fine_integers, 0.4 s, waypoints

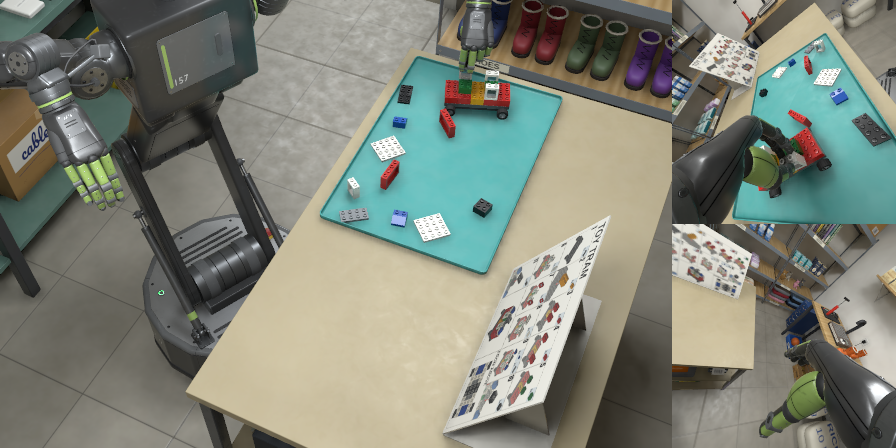R 367 -325 1263, 0 0 -100, 100 0 0, 96, tips 15 -12 123, 21 106 124, 4 106 125, -13 107 122, -28 104 102. L 252 630 931, 0 0 -100, -75 67 0, 10, tips 14 -34 124, 25 -59 125, 6 -60 125, -10 -42 56, -22 -41 51. Base. Camera 1391 -532 2323, -52 34 -78, 58 81 -3
36720,-32470,126299,-22228,-22190,-3,9600,1498,-1206,12306,2111,10566,12424,396,10633,12532,-1253,10669,12163,-2814,10436,10223,25179,62968,93146,12833,-28630,-36,1024,1445,-3422,12413,2459,-5856,12546,603,-6035,12474,-1000,-4236,5615,-2164,-4144,5125,0,0,0

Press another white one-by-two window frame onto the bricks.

36719,-32483,126295,-22227,-22188,1,9600,1492,-1200,12307,2112,10562,12425,393,10631,12533,-1256,10666,12164,-2816,10434,10224,25657,62681,92376,13906,-28189,927,0,1845,-5422,11713,2229,-4796,12144,527,-5199,12123,-1012,-4259,5580,-2098,-4062,5206,-3,-4,-5
